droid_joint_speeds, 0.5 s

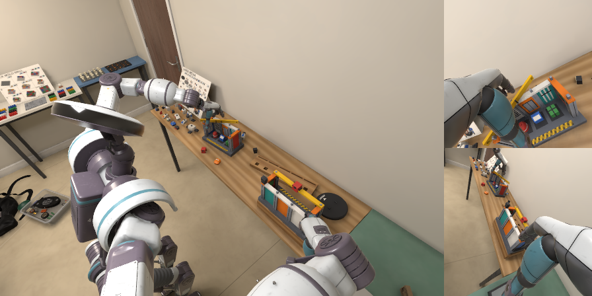R joints 71 122 -49 116 141 -56 -57, 430 -568 344, 0 0 -100, 71 70 0, 119, tips 21 -14 152, 30 130 154, 6 130 154. L joints 138 65 -117 120 55 -63 73, 710 310 210, 4 1 -100, -99 -14 -4, 85, tips 21 14 152, 21 -129 153, 8 -54 93. Torso joints 442. Camera 105 -689 1065, 39 62 -68, 78 -61 -11

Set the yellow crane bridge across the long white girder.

[0.00, 0.00, 0.00, 0.00, 0.00, 0.00, 0.00, 0.00, 0.000, 0.000, 0.000, 0.000, 0.000, 0.000, 0.000, 0.000, 0.000, 0.07, -0.03, -0.01, -0.04, 0.04, -0.16, 0.16, 0.50, 0.001, -0.036, 0.002, 0.000, 0.029, 0.003, 0.000, 0.000, 0.000, -0.001]
